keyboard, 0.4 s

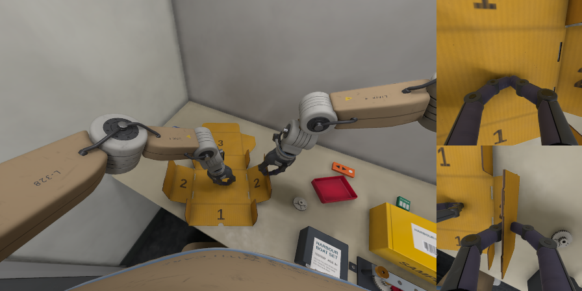R 186 542 295, -10 99 7, 99 10 -1, 0, tips 0 -7 146, 0 8 146. L 32 643 301, 25 97 7, 97 -25 -1, 0, tips 0 7 146, 0 -4 144. Base. Head 0 52. Camera 660, 0 79 62, 100 0 0

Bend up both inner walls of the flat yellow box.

R> a1 r38 s4 l2 z5 thumb 0 -9 3 index 0 10 3
